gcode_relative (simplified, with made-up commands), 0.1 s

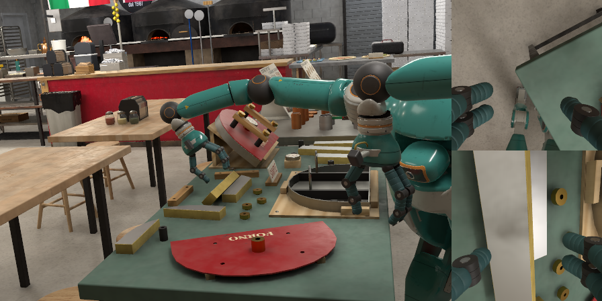R 328 -629 79, -33 46 -83, -49 67 56, 66, tips 0 -42 146, 12 41 147, -12 41 147. L 497 139 175, 0 0 -100, 14 -99 0, 62, tips 0 41 146, 12 -39 147, -12 -39 147. Base. Camera 1243 738 522, -56 -80 -22, -80 59 -8

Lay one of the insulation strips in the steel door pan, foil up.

T1 G91 G1 X-0.2 Y0.3 Z-11.2 A0.0 B0.0 C0.0 S65.9
T2 G91 G1 X0.0 Y0.0 Z0.0 A0.0 B0.0 C0.0 S62.5
